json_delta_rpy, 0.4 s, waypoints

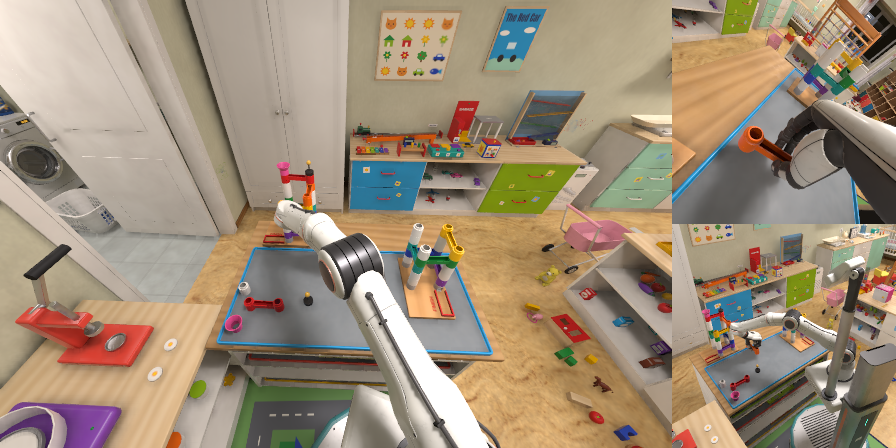R 600 413 870, 0 0 -100, 36 -93 0, 18, tips 22 47 176, 33 86 178, 9 86 177, -14 58 81, -31 59 74. Base. Camera 21 187 1633, 70 24 -68, 32 -95 0

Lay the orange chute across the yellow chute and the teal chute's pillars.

{"arm": {"position": {"x": 16.4, "y": -78.9, "z": 60.0}, "rotation": {"roll": -0.2, "pitch": 0.1, "yaw": 15.6}, "grip": 0.03, "thumb": {"thumb_x": 1.0, "thumb_y": 10.1, "thumb_z": -3.0}, "index": {"index_x": -0.8, "index_y": -5.1, "index_z": -1.8}, "middle": {"middle_x": -0.3, "middle_y": -3.4, "middle_z": -1.3}, "ring": {"ring_x": 0.1, "ring_y": 2.0, "ring_z": -1.7}, "little": {"little_x": 0.1, "little_y": 0.9, "little_z": -1.8}}, "base": {"forward": 0.3, "left": 0.2, "turn_left": 0.0}}
